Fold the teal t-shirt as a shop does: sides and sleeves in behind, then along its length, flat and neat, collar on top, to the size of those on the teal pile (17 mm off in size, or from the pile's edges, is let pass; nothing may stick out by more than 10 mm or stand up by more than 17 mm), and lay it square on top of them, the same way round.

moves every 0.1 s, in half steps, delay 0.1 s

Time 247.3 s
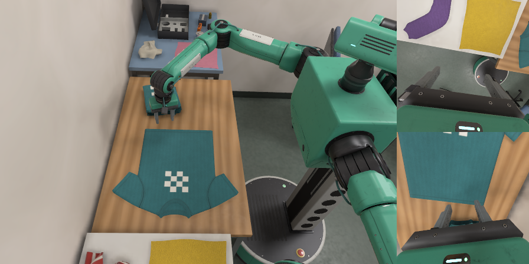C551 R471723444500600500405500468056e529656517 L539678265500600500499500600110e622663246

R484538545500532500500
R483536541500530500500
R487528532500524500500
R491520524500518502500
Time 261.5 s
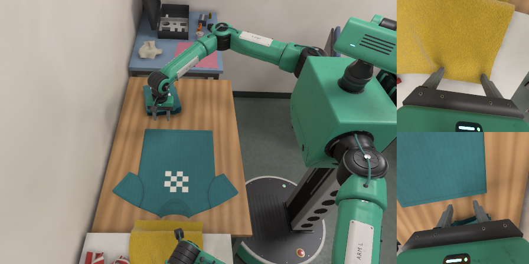C551 R466734457500600500400500499049e531661521 L497744291500600500600500505090e580669254

L519500473
L521500473
L521502473
L521502475
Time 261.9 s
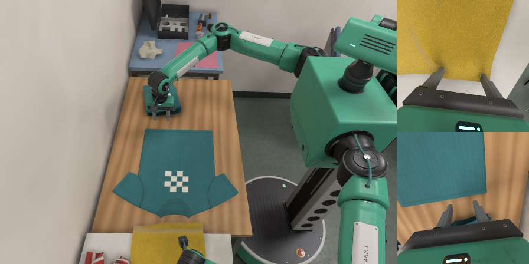C551 R466734457500600500400500499049e531661521 L501744285500600500600500505090e584668252

L521502475
L519502473
L521502471500500498500
L521502473
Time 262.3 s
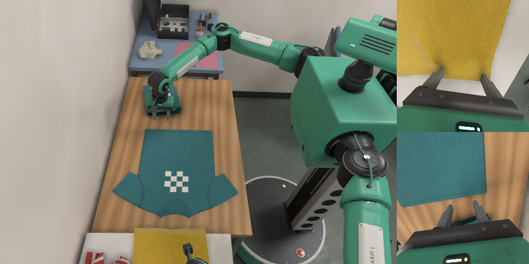C551 R466734457500600500400500499049e531661521 L504744280499600500600501505090e589667251

L521502475
L521502473
L521502473
L521500473
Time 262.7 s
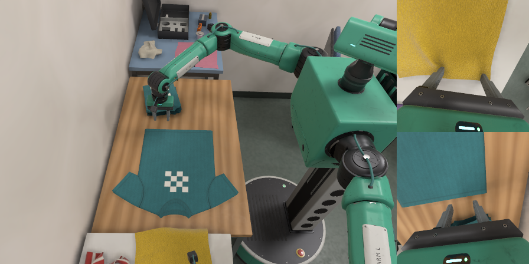C551 R466734457500600500400500499049e531661521 L508744275499600500600501504090e594667249

L521502473
L519502473
L519502475
L519502477
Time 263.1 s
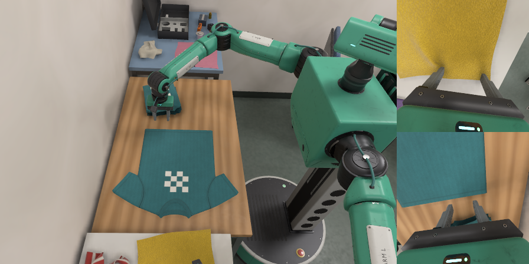C551 R466734457500600500400500499049e531661521 L511744269499600500600501504090e598665248

L515502481
L514502486
hold
hold
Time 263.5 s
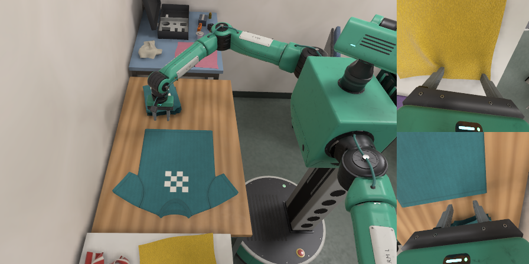C551 R466734457500600500400500499049e531662521 L513744266499600500600501505090e601665248

L504502500500500498500
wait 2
L504502500500502498500
L506502500
L506502498500506498500
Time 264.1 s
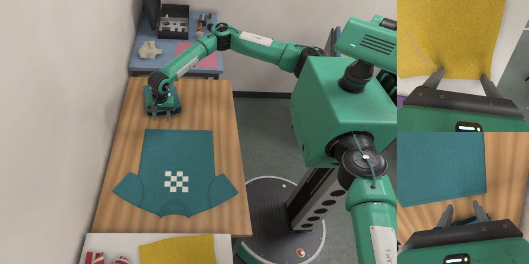C551 R466734457500600500400500499049e531662521 L513744266499600500600501503090e602665247

L506502498500508498500
L506502496500510498500
L508502496500510498500
L508502498500510498500
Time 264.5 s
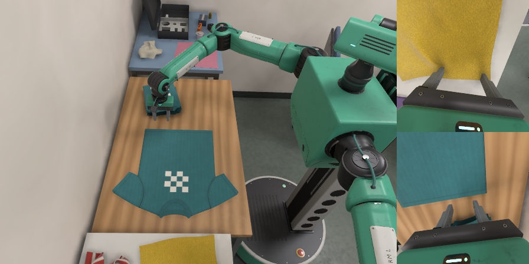C551 R466734457500600500400500499049e531662521 L514744265499600500600501498090e602665247

L508502498500510498500
L506502498500510498500
L506502498500510498500
L506502498500510498500
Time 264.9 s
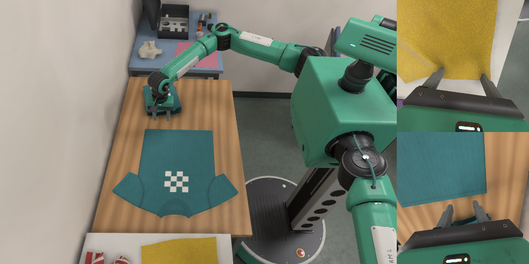C551 R466734457500600500400500499049e531661521 L514744264499600500600501491090e603664247

L506502498498510498500
L506502498498508496500
L506502500500506496500
hold
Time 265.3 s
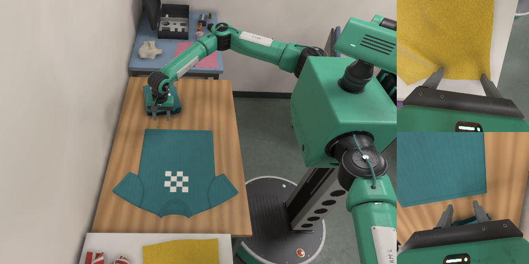C551 R466734457500600500400500499049e531662521 L515744264499600500599501485090e603664247

hold
hold
L504486500
L504468500500498498500
L504448500500496498500
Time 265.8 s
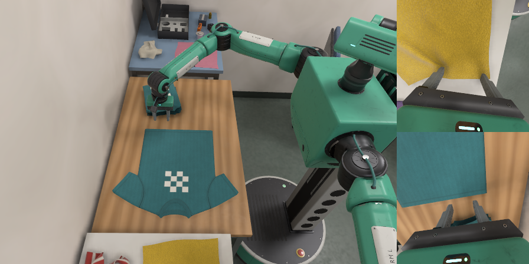C551 R466734457500600500400500499049e531662521 L515743263499600500599501484090e603664247

L502432502500494500496
L500422504498494500500
L498420508498492500491
L495422518500492500500e488488500
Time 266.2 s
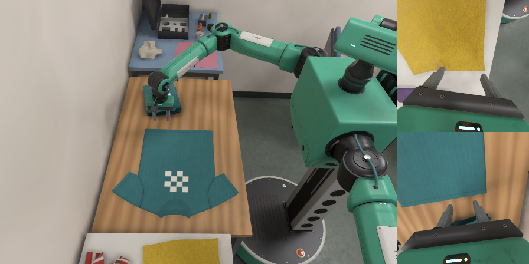C551 R466734457500600500400500499049e531661521 L515729264500600500599500488090e606662247

L491422526500490500486e480490501
L485424537500490498500e470492503
L484426545500490498496e462494505
L480432551500492500500
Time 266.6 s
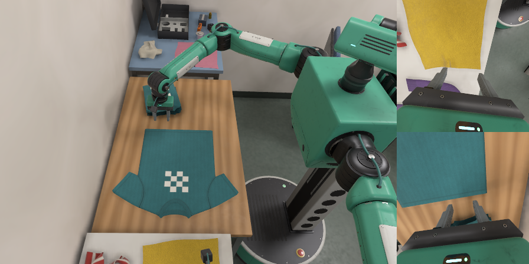C551 R466734457500600500400500499049e531662521 L512713270500600500600500495072e603660247

L480440551498492500500
L482452545500494500500
L487466534500496500500
L493480520
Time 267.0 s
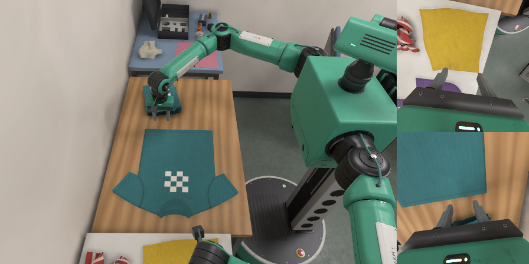C551 R466734457500600500400500499049e531661521 L508702279500600500600500500072e595659249

L498492508500500500497
L502498502500500500497
hold
hold
hold
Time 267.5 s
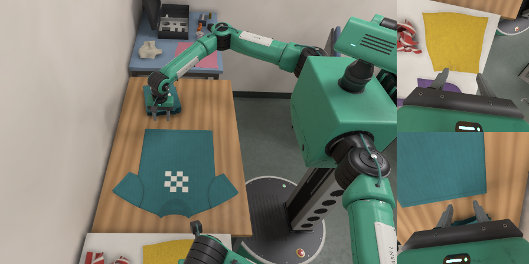C551 R466734456500600500400500499049e531661521 L507701281500600500600500501069e593659249

L493498522
L484498545500500500497
L472500571
L465502585500500500497
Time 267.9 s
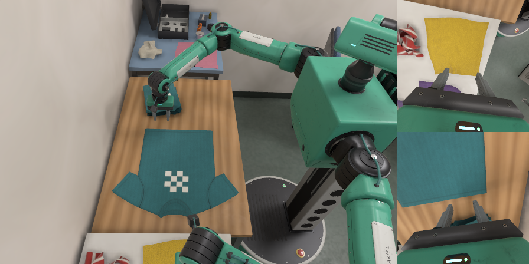C551 R466734457500600500400500499049e531661521 L505701286500600500600500501066e590659250

L461504595e421498529
L457506600500500502497
R502498502 L457508598
L459514593500500500497
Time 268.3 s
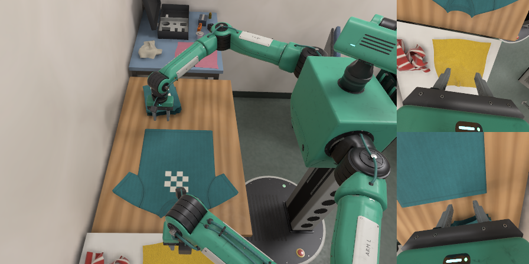C551 R466734457500600500400500499049e531661521 L496702306500600500600500501060e575659256

R500500502 L459516589
L459518585500500500497
R502500500 L461520579e432504550
R502500500 L463524575500500502497
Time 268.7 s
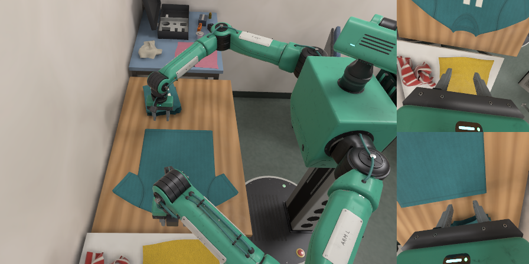C551 R465734457500600500400500499049e531661521 L487706324501600500600499501054e560661265

L462524571
R500500502500500500497 L462526569500500502497
L462530563
R502502500 L462532559
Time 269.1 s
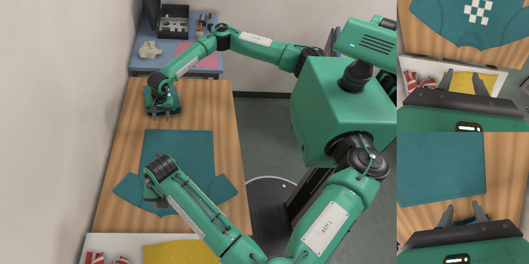C551 R465735457500600500400500499046e531662521 L478712339500600500600500501048e548662276

R502502500 L464532555
R500504500 L464536551
R496506500 L462552549e460522557
R494512498 L460568547500500500497e462524559
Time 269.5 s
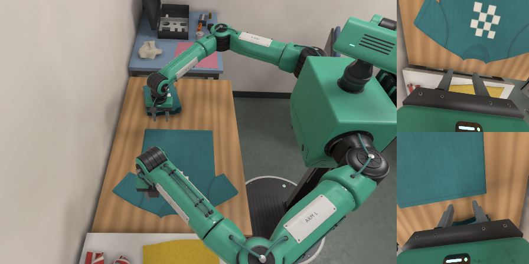C551 R465736457500600500400500499046e531662521 L470720350500600500600500501048e539666286

R494518498 L465580541
R496526500 L475586529
R498534498 L488580514
R502542498 L498574504
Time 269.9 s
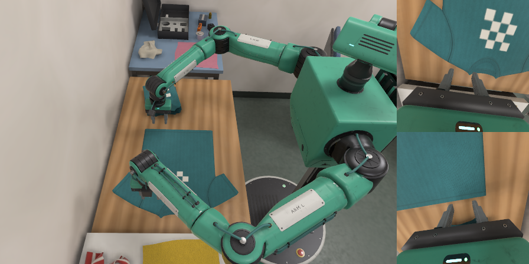C551 R463740457500600500400500499046e530664519 L463738357501600500600499501045e533673297

R504544500 L502562500
R502538502 L502546502
R502524502 L502524500
R502508500 L502506500
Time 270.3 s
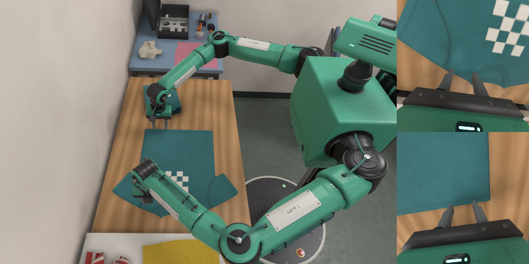C551 R463748456500600500400500499046e530669518 L463749358501600500600499501045e533680299

hold
hold
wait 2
L502498498
hold
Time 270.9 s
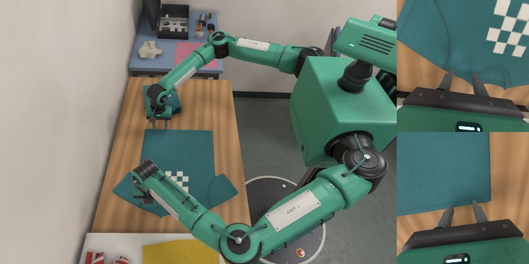C551 R463750456500600500400500499046e530670517 L463750358500600500600500501045e533680299

hold
hold
R500504500 L502504498
R500512500 L502510498
R500516498 L502514496
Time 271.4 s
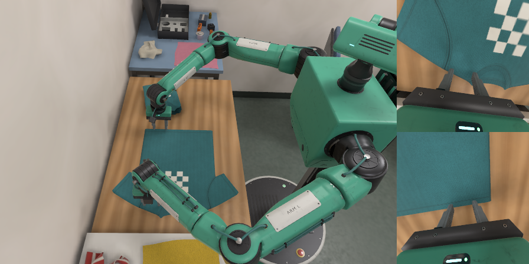C551 R463750456500600500400500499046e530670517 L463750357500600500600500501045e533680299

R500516498 L502514498
R500516500 L502514496
R502514500 L502512498e498502506
R502508500 L502508498
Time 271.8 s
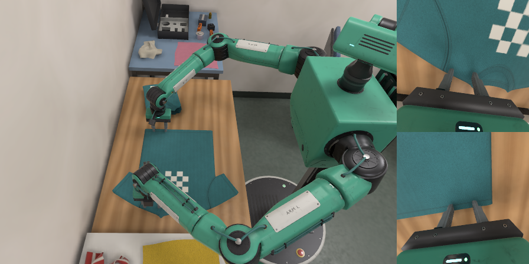C551 R463754456500600500400500499046e529672516 L463754357500600500600500501045e534682299

hold
hold
hold
L502500500
L502504500
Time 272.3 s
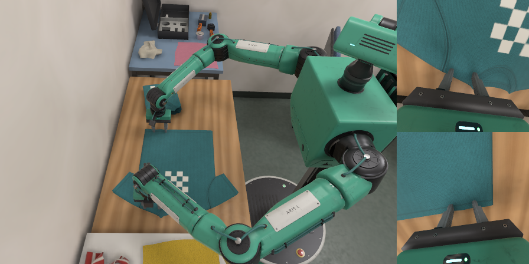C551 R463755456500600500400500499046e529672516 L463755356500600500600500501045e534682299

hold
hold
R502502500500500500492 L502502500500500500493
hold
hold
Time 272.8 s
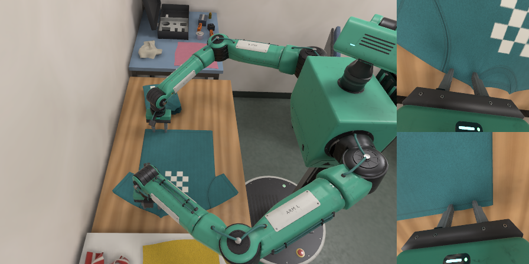C551 R463755456500600500400500499045e529672516 L463756356500600500600500501038e534682299

hold
R502500502500500500494 L502500500500500500494
hold
R500502502500500500493 L502502500500500500493
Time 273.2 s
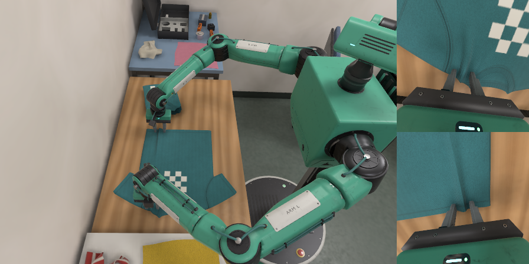C551 R463755456500600500400500499032e529672516 L463756356500600500600500501032e534682299

hold
hold
R502502500500500500493 L502502500500500500493
hold
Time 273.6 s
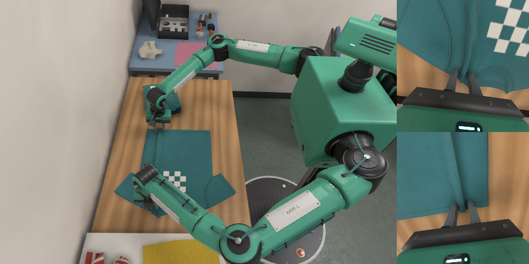C551 R462755456500600500400500499025e529672516 L463756356500600500600500501025e534682299

R502500502500500500493 L502502500500500500493
hold
R502502502500500500496 L502502498500500500496
hold
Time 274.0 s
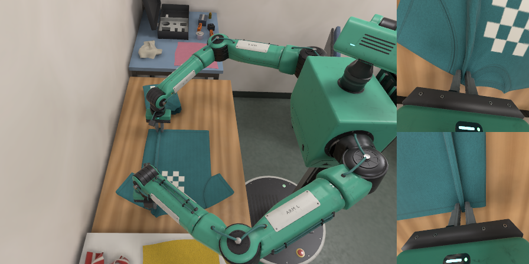C551 R462755456500600500400500499012e529672516 L463756356500600500600500501012e534682299

R502500500500500500495 L502502500500500500495
hold
hold
hold
R502492500 L502492498
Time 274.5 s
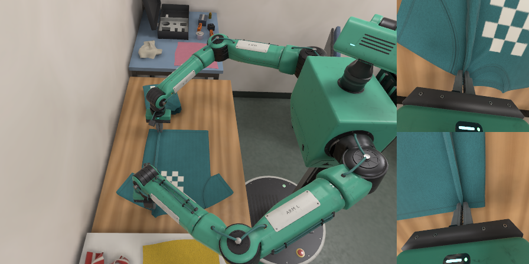C551 R462755456500600500400500499003e529672516 L463756356500600500600500501004e534682299

R502480502 L502480498
R502466502 L502466498
R502454502 L502456500
R504448500 L504450500
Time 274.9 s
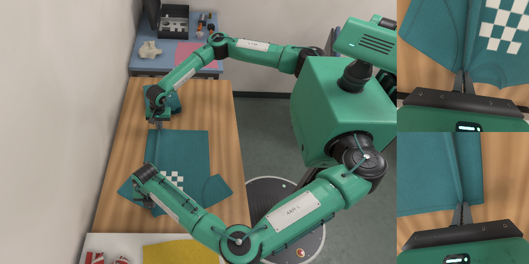C551 R462750456500600500400500499003e529671517 L463751356500600500600500501004e534681299

R502446500 L504448498
R502444500500500502500 L502444498500500502500
R502446500500500504500 L500444500500500504500e496470496
R502446502500500506500 L502446500500500504500
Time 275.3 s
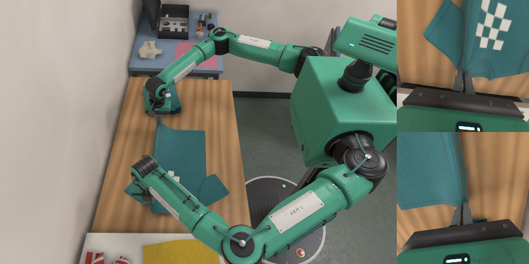C551 R462739456499600500400499499003e530665518 L463740356499600500600501501004e534676297

R502446502500500506500e500470504 L502444500500500506500
R500444500500500506500 L502446500498500506500
R500444500500500506500 L502446498498500506500
R502444500500500506500 L502446498500500506500
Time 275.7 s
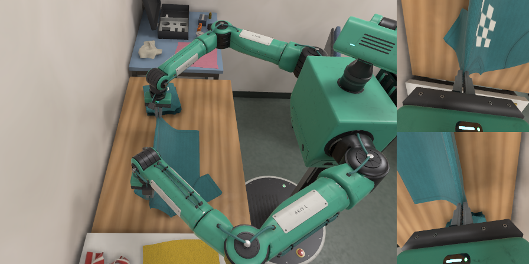C551 R462728456495600500400495498003e531659521 L463729356496600500600504501004e534670294

R502444502500500508500 L502446500500500508500
R502444500500500508500 L502446500500500508500
R502446500498500506500 L502446500500500506500
R502448500498500506500 L504448500500500506500
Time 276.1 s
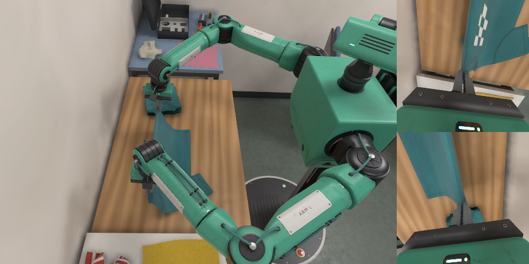C551 R462717457490600500400490498003e533654523 L463718356490600500600510501004e535666292

R502454500500500506500 L504454500498500506500
R504460500 L502460500
R504472500500500504500 L502470500500500504500
R502484500 L502484500
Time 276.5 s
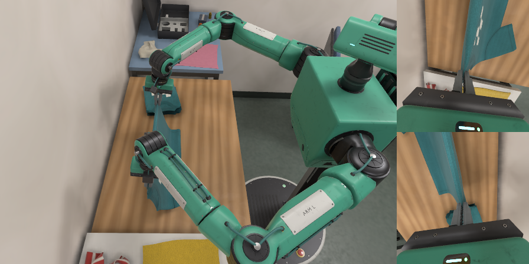C551 R463708457487599500401487498003e534650525 L463709356487599500599513501004e535662291

hold
hold
R502498500
hold
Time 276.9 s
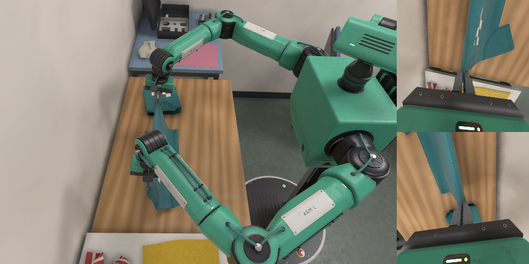C551 R462707456486599500401486499003e534649525 L463708356486599500599514501004e536661291

hold
hold
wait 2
R498488500500500502500 L500488500500498502500
R496476502500500504500 L496476500
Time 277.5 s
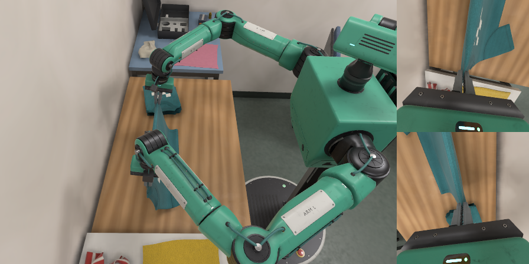C551 R462707456486599500401486499003e534649525 L463708356486599500599514501004e536661291

R490462502500500506500 L490462502500500504500e492480508
R488454502500500506500 L486454502500500506500e492472512
R482448503500500506500e496476488 L482448501498500508500e494474514
R480444503500500508500 L480444501498500508500
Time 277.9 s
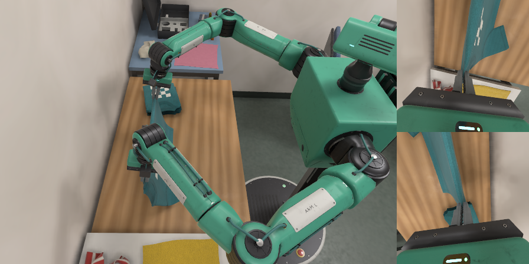C551 R460700457483598500402483499003e534647525 L460701356483599500599517502004e535657292

R478444501500500508500 L478442503500500508500
R478448503500500508500 L478448503500500508500
R476448503500500508500 L474448503500500510500
R474446503500500510500 L472448503500500510500
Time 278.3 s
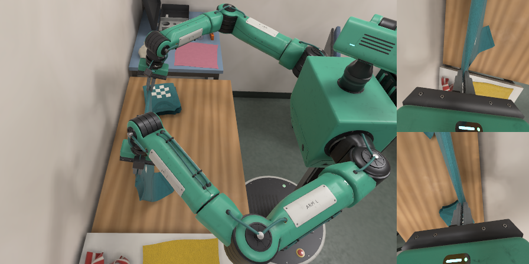C551 R455689457478597500403478498003e534641523 L455689357478598500598522501004e534653294

R474448503500500510500 L474450503498500508500
R472450503500502508500 L472450503498500508500
R470452503500500508500 L470450503500500510500
R468452503500500510500 L468452501500500510500
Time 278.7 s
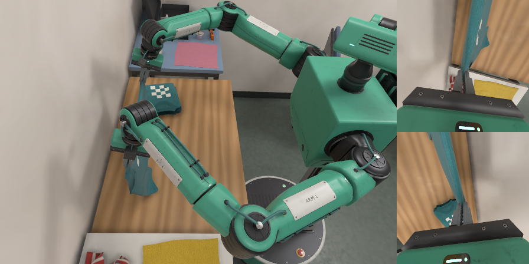C551 R449679458473596500404473499003e533637520 L450681357473596499596527501004e532648298

R464452501500500510500 L464452501500500510500e489472528
R464454501500500510500 L464454503498500510500
R464458503500500508500 L464456503500500510500
R468462503500500508500 L468462501500500508500
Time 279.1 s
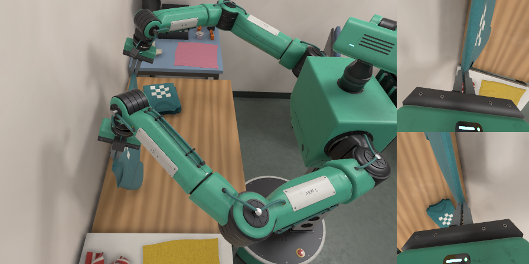C551 R440669458466594500406466499003e532634516 L441670358466594499594534501004e530643303

R474470503500500508500 L472468501500500506500
R482476501 L480476501498500506500
R490486502 L492486500
L500494500500500502500
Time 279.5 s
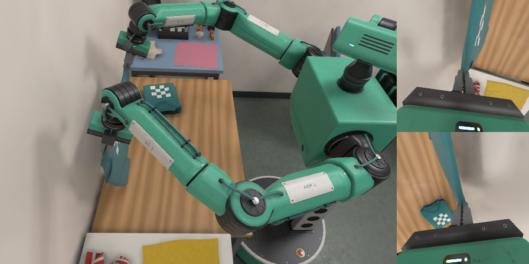C551 R435664459463593500407463499003e531632512 L435665358463593499593537501004e529640307

hold
R504498500
hold
hold
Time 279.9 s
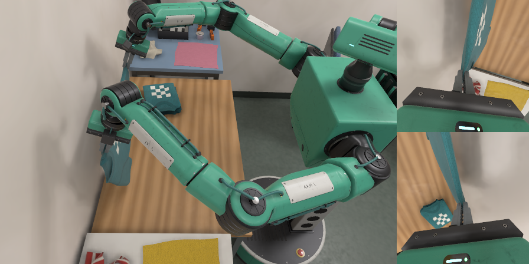C551 R435663459463593500407463499003e530632512 L435664358462593500593538501004e529640307

hold
hold
hold
hold
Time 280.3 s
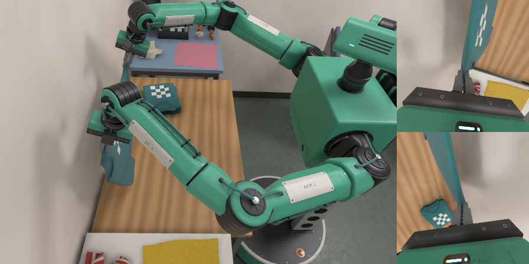C551 R435663459463593500407463499003e530632512 L435664358462593500593538501004e529640307

hold
R506506500 L504506500
R508516500 L508516500
R512528500 L514528500
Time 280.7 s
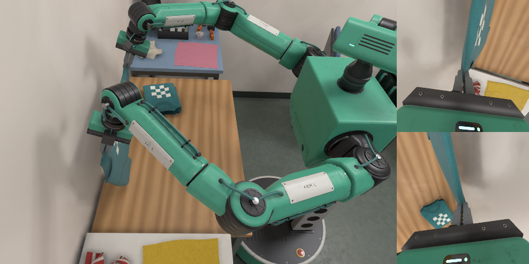C551 R435664459463593500407463499003e530632512 L435665358462593500593538501004e529640307

R516532499 L518532501
R524532499 L524532501
R530530501 L530530499
R538524501 L538524499
